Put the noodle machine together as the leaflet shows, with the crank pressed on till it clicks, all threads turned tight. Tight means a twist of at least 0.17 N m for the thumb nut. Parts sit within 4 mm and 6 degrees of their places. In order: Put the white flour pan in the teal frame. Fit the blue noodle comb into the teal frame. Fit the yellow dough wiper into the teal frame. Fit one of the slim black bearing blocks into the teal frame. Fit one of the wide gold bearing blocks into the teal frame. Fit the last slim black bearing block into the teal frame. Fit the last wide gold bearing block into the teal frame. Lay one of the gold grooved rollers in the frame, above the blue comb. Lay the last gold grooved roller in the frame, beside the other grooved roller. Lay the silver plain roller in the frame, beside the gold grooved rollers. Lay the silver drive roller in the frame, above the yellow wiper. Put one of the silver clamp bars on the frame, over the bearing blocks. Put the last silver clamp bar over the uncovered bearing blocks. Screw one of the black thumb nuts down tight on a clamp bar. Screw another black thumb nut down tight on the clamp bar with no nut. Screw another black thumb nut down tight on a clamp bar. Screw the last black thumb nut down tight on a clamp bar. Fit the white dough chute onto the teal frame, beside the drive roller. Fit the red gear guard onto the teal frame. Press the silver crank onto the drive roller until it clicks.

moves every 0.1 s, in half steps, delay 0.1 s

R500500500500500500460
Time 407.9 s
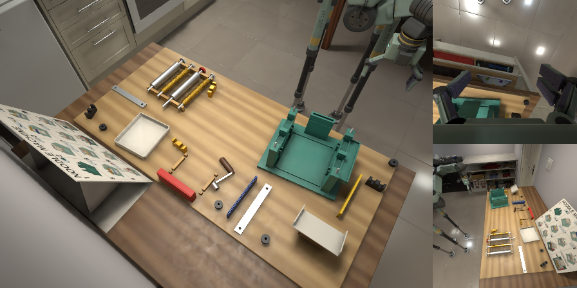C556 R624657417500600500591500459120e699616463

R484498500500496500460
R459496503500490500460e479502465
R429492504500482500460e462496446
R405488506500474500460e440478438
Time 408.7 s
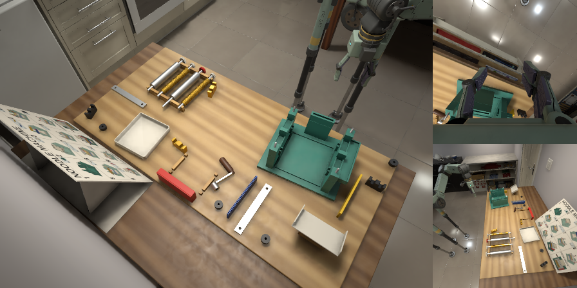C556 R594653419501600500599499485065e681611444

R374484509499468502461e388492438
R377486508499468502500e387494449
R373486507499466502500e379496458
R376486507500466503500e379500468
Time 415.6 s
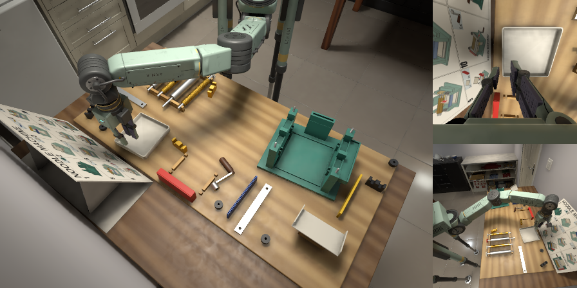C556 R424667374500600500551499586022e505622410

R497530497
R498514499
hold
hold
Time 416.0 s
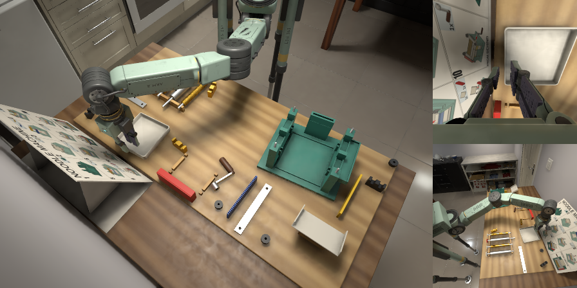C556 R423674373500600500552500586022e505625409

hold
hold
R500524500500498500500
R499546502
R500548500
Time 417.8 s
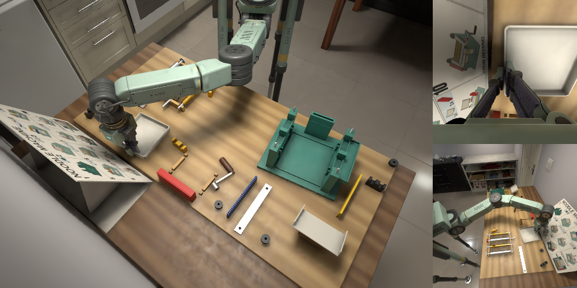C556 R423683373500600500551500586002e506629408

hold
R508476499
R521450496
R552436490
R582436484
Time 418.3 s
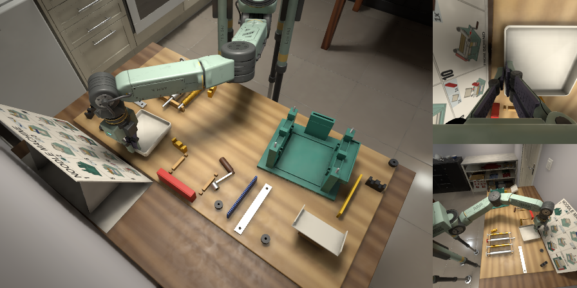C556 R426676373500600500551500586002e508626408

R606446478
R617454477
R621458477501498498500
R621458477
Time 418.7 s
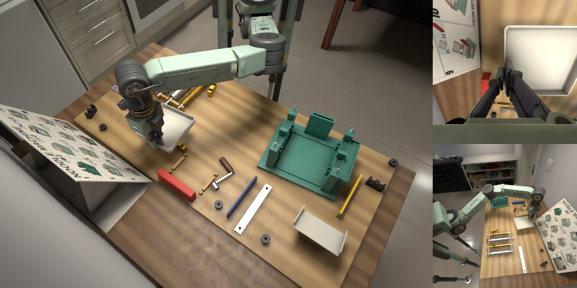C556 R450664368500600499551501586002e527620408

R621460477
R624460477
R623460476
R623460476501498498500
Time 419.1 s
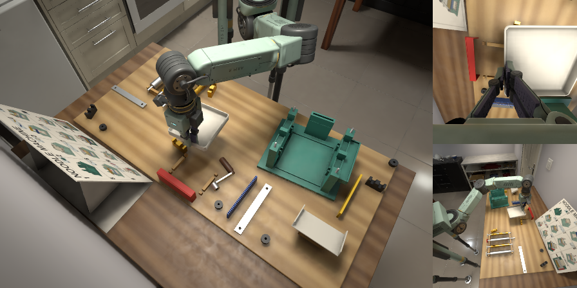C556 R476656363500600499550501587002e547615412

R620460476
R620460476
R624466474e556488533
R623476476500498500500e553492533
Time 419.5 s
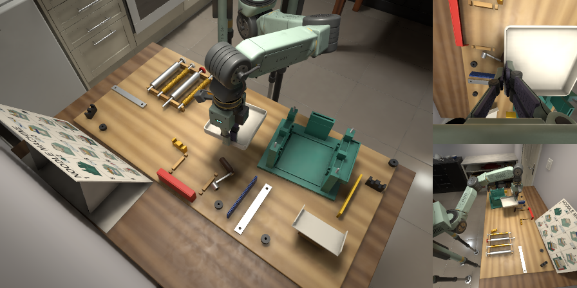C556 R503647358500600500549500587002e562613418

R625486476
R624494477
R628500475
R625504476501498498500
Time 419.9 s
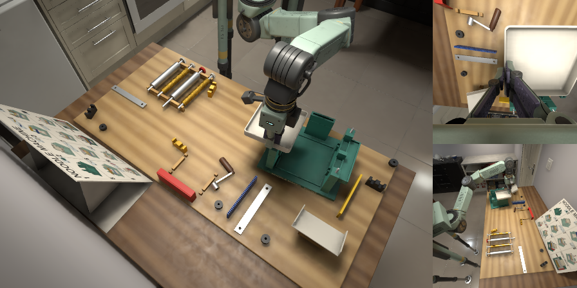C556 R530644353499600500549501587002e574613425

R613518478
R596536480
R557558487
R518570497
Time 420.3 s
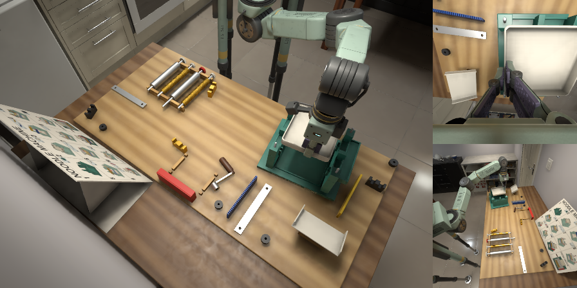C556 R553650348499600500548500588002e581617428

R500562500
R499542502
R499522502
hold
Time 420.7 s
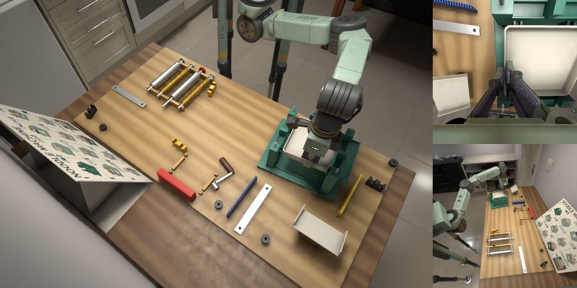C556 R554662348500600500548500588002e586623429

hold
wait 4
R498520499
R498540499501500498500
R498550499
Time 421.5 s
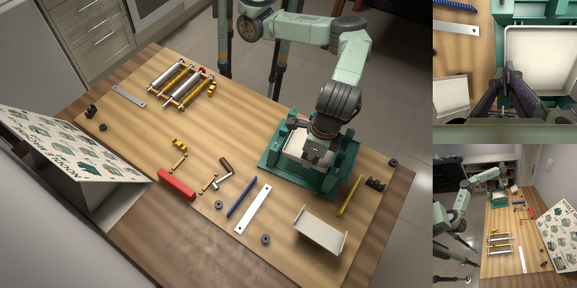C556 R554662348500600500548500588002e587624429

R500548500
R500544500
R500542500
R500534500
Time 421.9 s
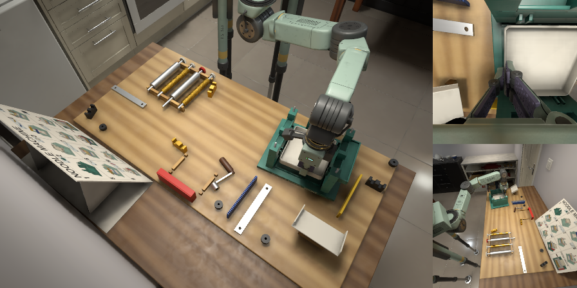C556 R554674348501600501548499588002e589629429

R499524502
R499512502
hold
hold
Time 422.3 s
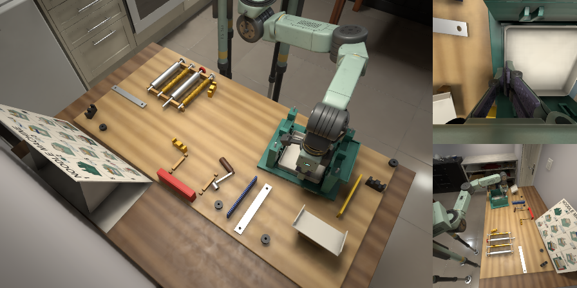C556 R553679348500600501548499588002e590631429

R500502500500500500510
R501502498500500500508
hold
hold
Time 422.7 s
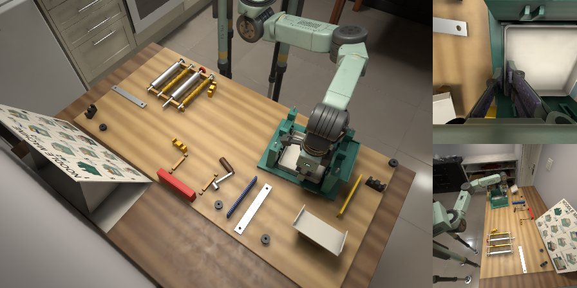C556 R554679348500600501548499588012e590631429

hold
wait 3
R497476500500498500500
R491450498500492500512
R469432490498472499500
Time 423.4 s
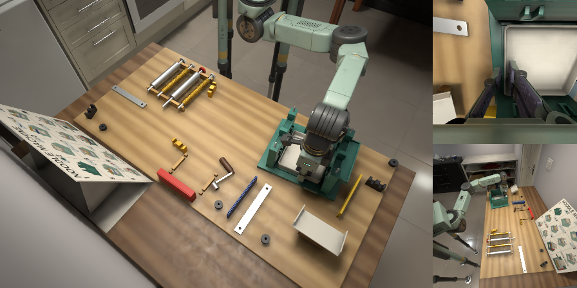C556 R553678348500600501547499588014e589630429

R445428481500450500500
R423436474500432500500
R413454471500420500500
R410488468498416499500
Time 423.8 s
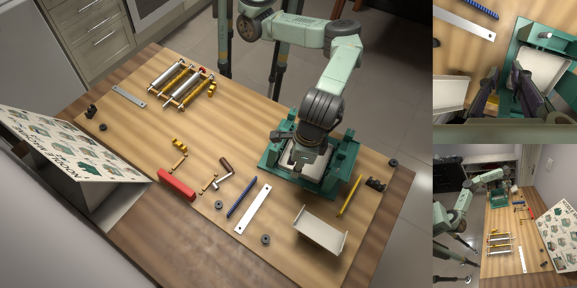C556 R543663344500600501516499599026e579622424

R410518468497416500500
R412530469499418502500
R416528470499422502500
R431524474498434499500
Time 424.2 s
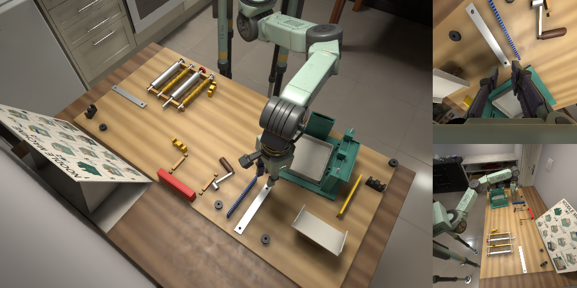C556 R526663338500600500462500592026e565621416

R444520480498446499500
R462520487499462502500
R478518492499478502500
R491512495
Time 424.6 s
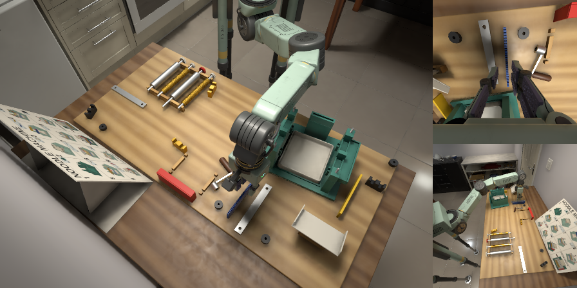C556 R511669333500600500423500564026e554623411

R497502497500498500500
hold
hold
hold
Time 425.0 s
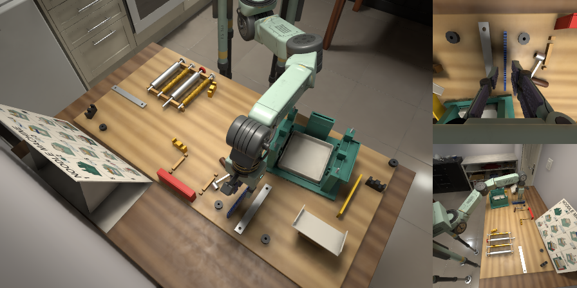C556 R509670333500600500420500561026e553624410

R502528501
R500552503
R502552501499498502500
R502536501
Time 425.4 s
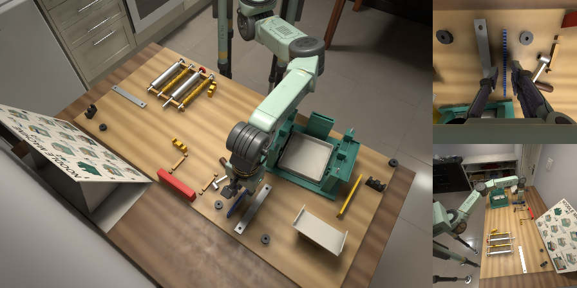C556 R509677333500600500420500561026e555626410

R502518501500500500500
hold
hold
R500500500500500500474
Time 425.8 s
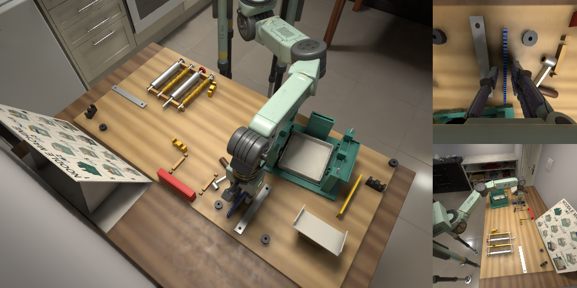C556 R510681333500600500420500560026e557628410

hold
hold
hold
hold
